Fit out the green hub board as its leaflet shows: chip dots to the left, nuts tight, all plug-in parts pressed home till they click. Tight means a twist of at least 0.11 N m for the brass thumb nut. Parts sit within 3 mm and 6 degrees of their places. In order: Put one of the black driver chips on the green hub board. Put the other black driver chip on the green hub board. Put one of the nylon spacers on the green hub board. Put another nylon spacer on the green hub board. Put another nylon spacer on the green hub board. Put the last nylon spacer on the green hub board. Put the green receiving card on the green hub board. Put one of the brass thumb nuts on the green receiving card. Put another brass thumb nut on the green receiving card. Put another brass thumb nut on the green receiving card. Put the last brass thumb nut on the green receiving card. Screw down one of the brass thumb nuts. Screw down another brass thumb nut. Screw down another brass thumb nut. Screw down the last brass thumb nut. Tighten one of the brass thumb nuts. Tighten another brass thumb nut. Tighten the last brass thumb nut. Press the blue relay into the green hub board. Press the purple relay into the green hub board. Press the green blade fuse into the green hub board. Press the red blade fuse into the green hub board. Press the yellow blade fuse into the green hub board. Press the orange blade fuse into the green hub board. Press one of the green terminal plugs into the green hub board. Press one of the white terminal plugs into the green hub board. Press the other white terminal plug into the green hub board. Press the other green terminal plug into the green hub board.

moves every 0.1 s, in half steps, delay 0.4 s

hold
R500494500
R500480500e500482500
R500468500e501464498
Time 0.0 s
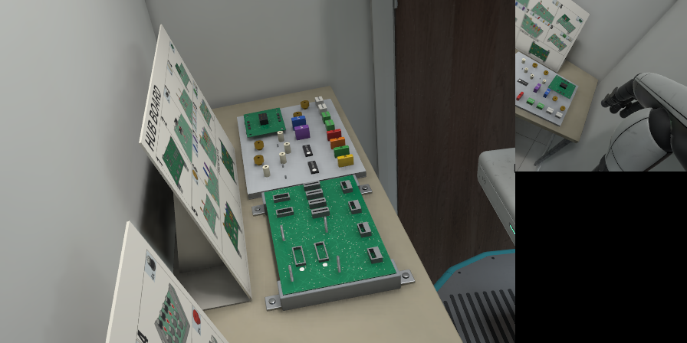C535 R548569522501600499400501502136t521485675i530648677m506649678r482650673l460647646e625531438

R500464500e501458498
R501474498e501472498
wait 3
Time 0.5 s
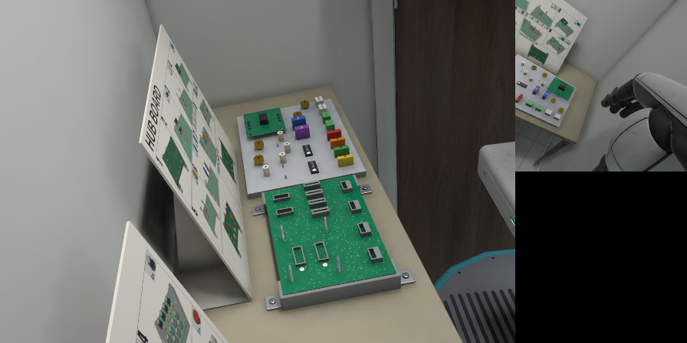C535 R548563522501600499400501502136t521485675i530648677m506649678r482650673l460647646e624525438

hold
R500498500
hold
Ri501500500r500497501
Ri502500500m501500500r500465500l501486506
Ri503500500m502500500r501423476l505444506
Rm503500500r503416439l510413476
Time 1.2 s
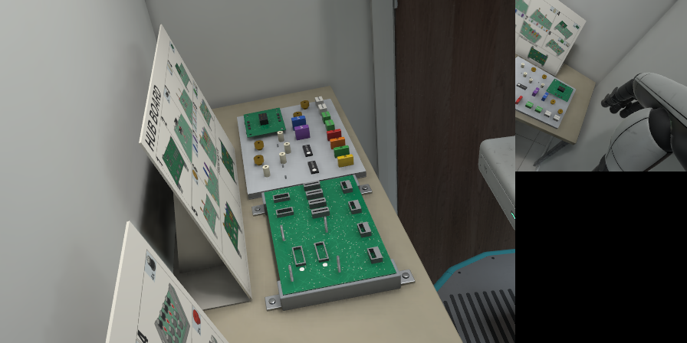C535 R548561522501600499400501502136t521485675i530648677m506649678r482650673l460647646e625524438

Rr504446424l508427440
Ri501500500l505464437
Rl501496461
Rr500501495l500501488
R497504498t500503501i500494501m500497500r500500498l501501495
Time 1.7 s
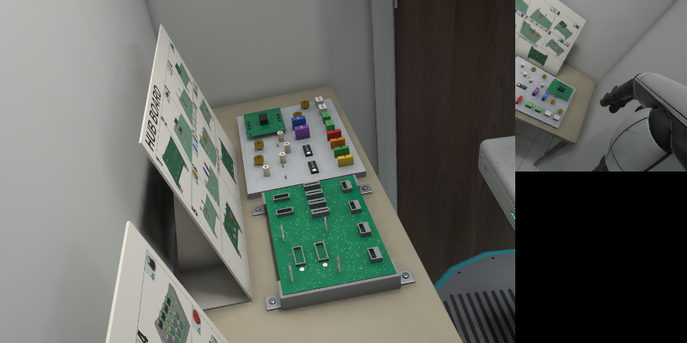C535 R548561522501600499400501502136t521484675i533648677m508649678r485558617l469560625e625524438

R493518492t500509501i500488501m500491500
R485532483t500511501i500486501m500488500
R472546468499498502500t500511501i500489500m500488500
R461556456t500511500i500489500m500488500
R454560445500498503500t500512500i500489500m500488500
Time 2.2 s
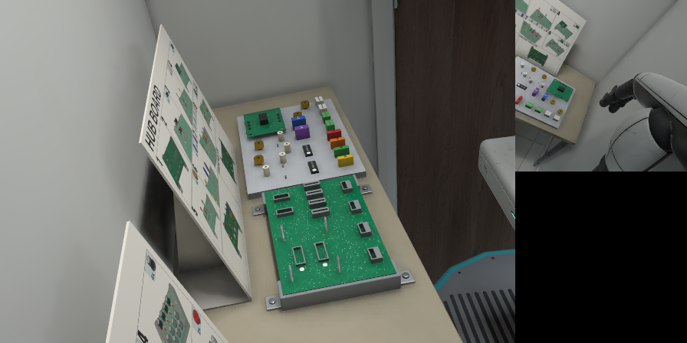C535 R547563522501600499400501502135t521488676i533642678m509646678r486557594l470555585e625524437

R448560438502496504500t500511500i500489500m500488500
R447558435t500511500i500489500m500488500
R450558432499498504500t500511500i500489500m500488500
R449558429499498504500t500510500i500489500m500488500
R452556428501496506500t500510500i500488500m500488500
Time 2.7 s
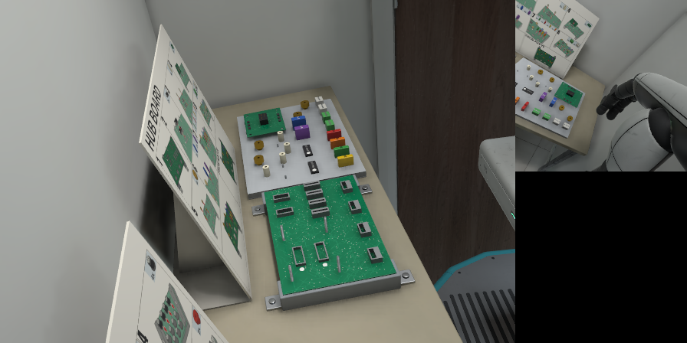C535 R536578509500600499400500499097t521506677i533623678m509626678r486557594l470555585e631525433

R455554425499496507500t500510500i500488500m500488500
R456556424t500510500i500487500m500488500
R459556423498498506500t500510500i500487500m500488500
R461556420499496504500t500510500i500487500m500488500
R466556421499496504500t500511500i500487500m500488500
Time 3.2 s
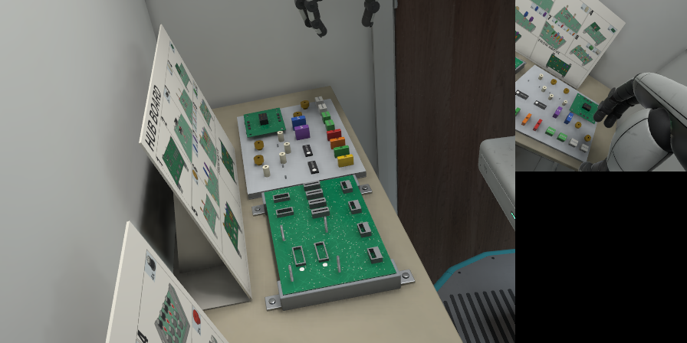C535 R522594491499600500400499496063t521522677i533605678m509607678r486557594l470555585e638526434

R467556420498496506500t500511500i500493500m500488500
R470558419t500511500i500495500m500495500
R473556422498498506500t500512500m500495500
R476556424t500503499i500497499m500498499r500500499
R480552433498498506500t500505498i500496498m500494498r500501497l500501497
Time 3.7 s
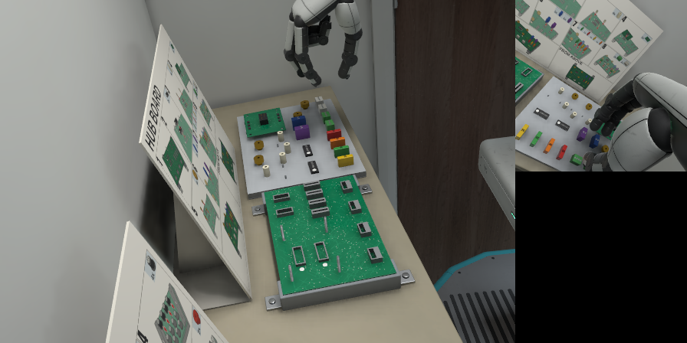C535 R512609470497600499400497493028t521538677i533585679m509588678r486557594l470555585e641526440

R484544443499496504500t500501500i500500499m501500500r500501500l500501500
R488536457t500505500i500499500m500499500r500501500l501500500
R493528471498498503500t500508499i499498500m500498500r500500497l500500498
R495522483t501512497i499495499m500495498r500500496l501500496
R496510492t500499501i500502501m500501501r500499502l500500501
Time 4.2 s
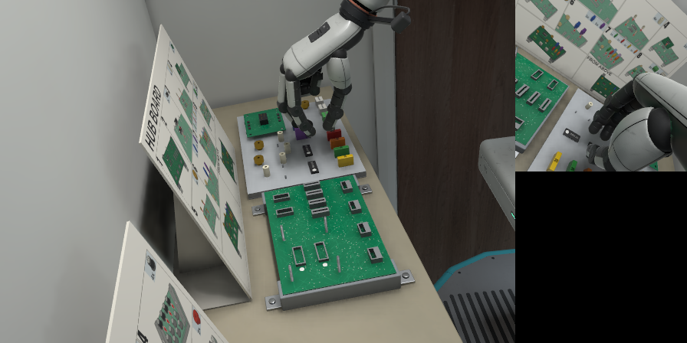C535 R505624451495600500401495491012t522548676i533581677m509582677r486557592l470556583e637525446

R500502497i501504501r500500503
Rl500500503
Rm500502500r500500501l500500501
hold
hold
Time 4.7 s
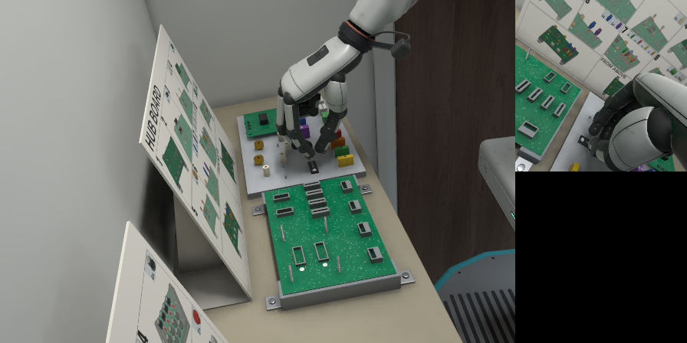C535 R504629446494600499401494490008t522553676i533582678m509582678r486557593l470556584e634524447

R497506500
R493516502
R490524502
R489528501
R493524499
R497516500
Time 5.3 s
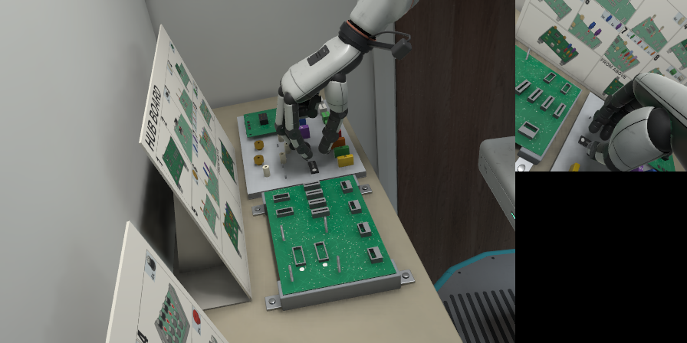C535 R503630446494600499401493490012t522550677i534583678m509584678r486557594l470556584e633524447

R499508502502500501500
hold
R502502501
Rt499499499
Rt499502499i500499500
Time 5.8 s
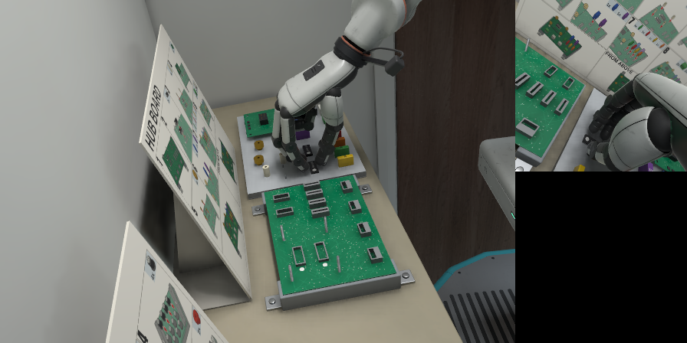C535 R501636447494600499401494490012t522550677i534583678m509584678r486557594l470556584e628524448

Rt499505500i500495500m500495500
R503500500t499504500
Rt500504500i500495500m500495500
Rt500499500i500494500m500495500
Rt500499500m500495500
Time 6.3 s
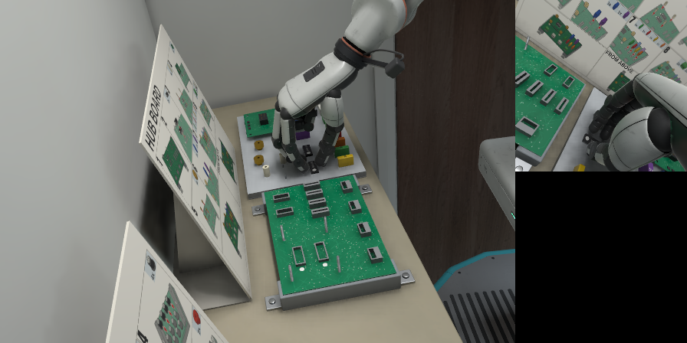C535 R501636447494600499401494490011t522551676i534583678m509584678r486557594l470556584e628524448

Rt500500499i500497500m500498500
Rt500507499i499498499m500498499r500500499l501500499
Rt501511497i499497498m500497498r500500496l501500496
Ri499496498
Rt501509498m500496498r500500496l501501496
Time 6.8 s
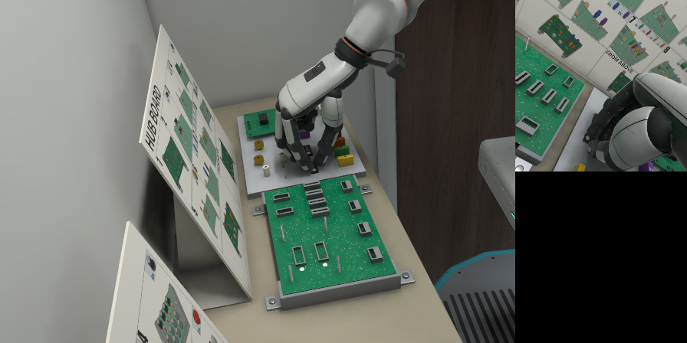C535 R501636447494600499401493490002t521552677i534575679m509576678r486557594l470556584e628524448

Rt501507498i499497499r500500496l501501496
Rt501508498i499496499m499495498r500500496
Rt501508497m499495497r500501496l500501497
Rr499501496l500501497
Rr499501496l500501497
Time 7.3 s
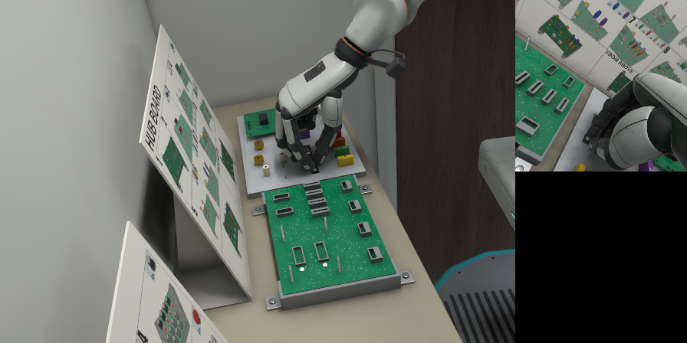C535 R502636447494600499401493490000t522559675i533573677m509576678r486557589l470556580e628524448

Rr499501496l500501497
R500498500l500501497
R500496500r500502498l500501498
R500488500
R502480501r500502499
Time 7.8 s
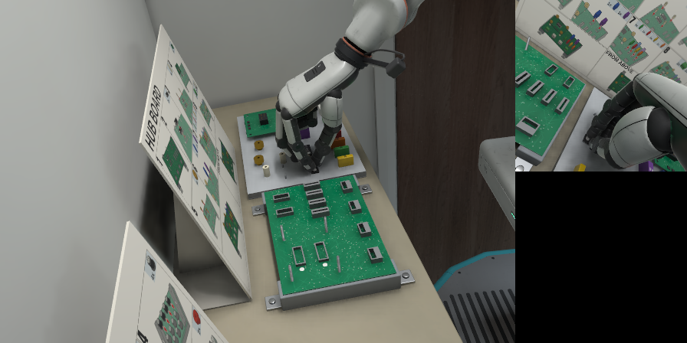C535 R502636447494600499401494490000t521559675i533572677m509576678r486557583l470558575e628524448

R502474501r499502499
R499472502
R499480502
R502490501
hold
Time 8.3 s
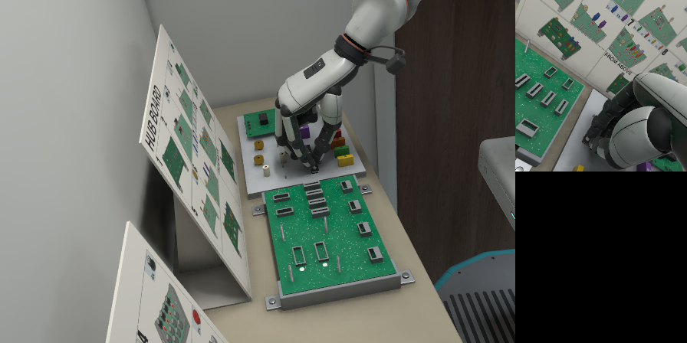C535 R502633447493600499401493490000t521559675i533572677m509576677r486560580l469559572e630524447

hold
R500498497
R497488485
R493476467
R491474441
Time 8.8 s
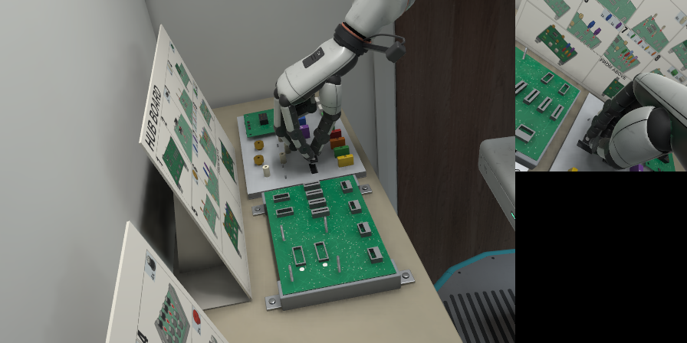C535 R502629447494600499401493490000t521559675i533572677m509576677r485561580l469559572e632524447

R490478420498500499500
R488484409
R485488403
R483492402
R485496401
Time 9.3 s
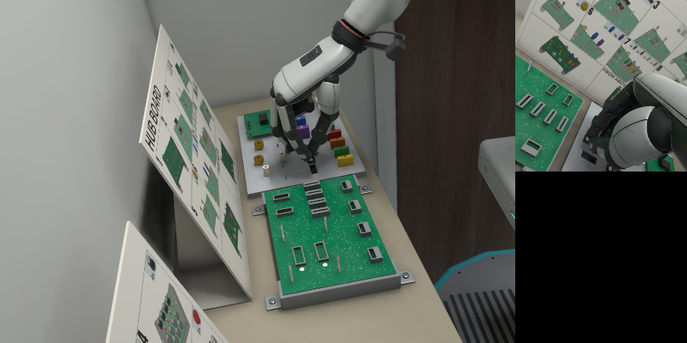C535 R500625437494600499401494490000t521559675i533572677m509576677r485561580l469559572e632524449

R486498402
R488500403
R487504410
R490508420
R491510434
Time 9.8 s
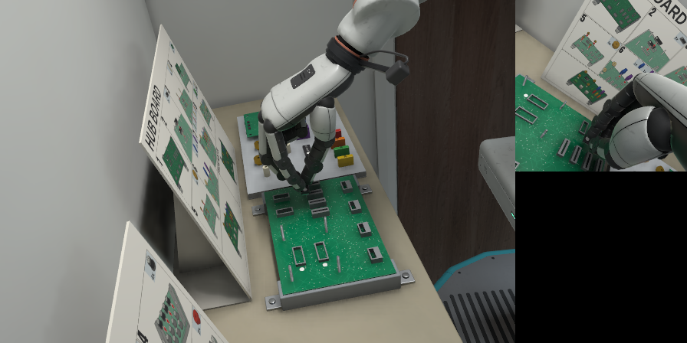C535 R495623411494600500401494490000t521559675i533572677m509576677r485561580l469559572e622523449

R493512448
R497514469
R498514483
R499508494
hold
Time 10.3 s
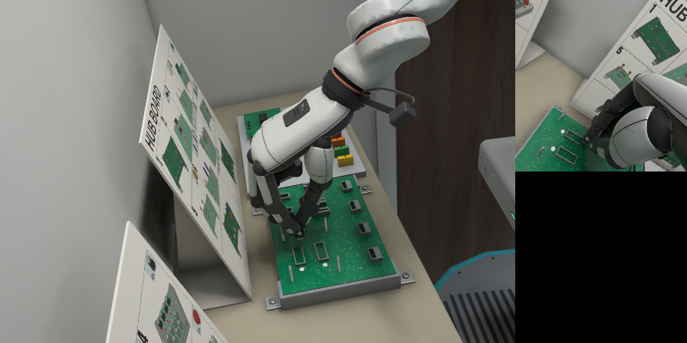C535 R492625389494600500401494490000t521559675i533572677m509576677r485561580l469559572e611524444

hold
R502498504498500499500
hold
R502502501
R503508502
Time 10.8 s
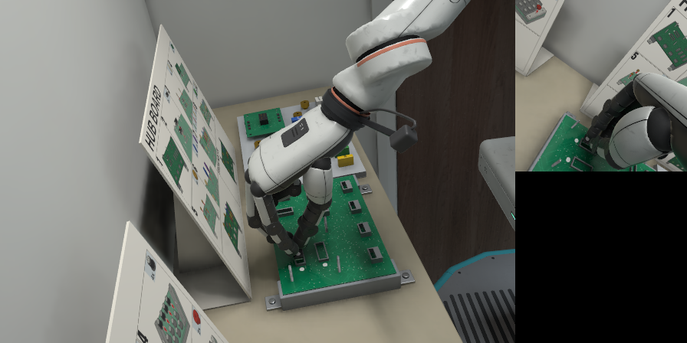C535 R491627385494600499401494490000t521559675i533572677m509576677r485561580l469559572e609524442

R503510502
R502506504
R502504501
R502504501
R502504501502500501500
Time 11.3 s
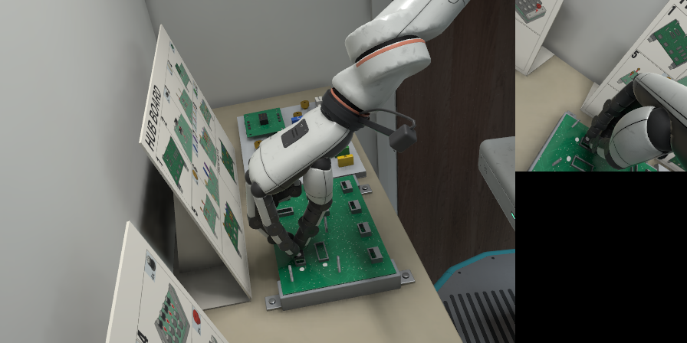C535 R491629385495600499401495490000t521559675i533572677m509576677r485561580l469559572e609524442

hold
hold
R502504501
R502508501
R502512501
